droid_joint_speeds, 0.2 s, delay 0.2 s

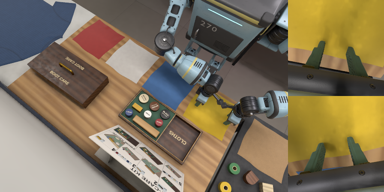R joints 90 -7 -97 82 -108 83 1, 373 124 22, 0 0 -100, 100 0 0, 46. L joints 92 65 -98 120 71 -74 -32, 379 309 24, 0 1 -100, -100 1 0, 45. Torso joints 466. Base. Camera 926 45 969, -37 -19 -91, -56 82 6

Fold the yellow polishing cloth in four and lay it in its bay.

[0.00, 0.00, 0.00, 0.00, 0.00, 0.00, 0.00, 0.58, -0.01, 0.00, 0.00, 0.00, -0.01, 0.01, 0.00, 0.59, 0.000, 0.000, 0.000, 0.00]
